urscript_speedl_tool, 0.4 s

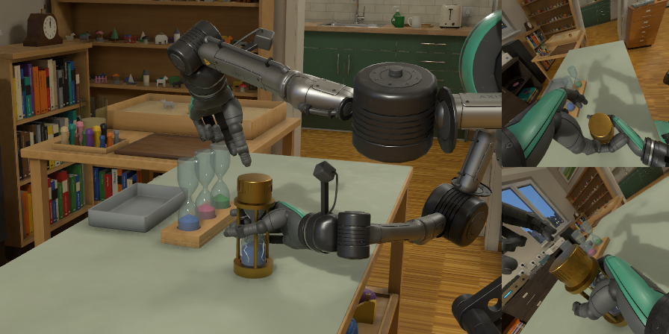R -21 396 1174, -97 22 10, 10 -1 100, 60, tips 15 11 124, 20 100 126, 4 72 125, -12 72 122, -27 84 110. L -12 268 1168, 35 94 5, 16 -1 -99, 76, tips 15 -2 124, 24 -92 125, 6 -93 125, -10 -40 66, -21 -39 60. Base. Camera 477, 0 24 97, 100 -1 0

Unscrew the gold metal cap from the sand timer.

speedl(in_tool([0.000, 0.000, 0.000, 0.00, 0.00, 0.00]), a=5) # right
rq_move(105) # right
set_thumb([0.000, 0.000, 0.000]) # right
set_index([0.000, 0.000, 0.000]) # right
set_middle([0.000, -0.015, 0.000]) # right
set_ring([0.000, -0.015, 0.000]) # right
set_little([0.000, -0.011, 0.000]) # right
speedl(in_tool([-0.002, 0.000, 0.007, 0.01, 0.03, -0.01]), a=5) # left
rq_move(53) # left
set_thumb([0.000, 0.000, 0.000]) # left
set_index([0.000, 0.000, 0.000]) # left
set_middle([0.000, 0.000, 0.000]) # left
set_ring([0.000, 0.000, 0.000]) # left
set_little([0.000, 0.000, 0.000]) # left
set_base([0.000, 0.000, 0.000])
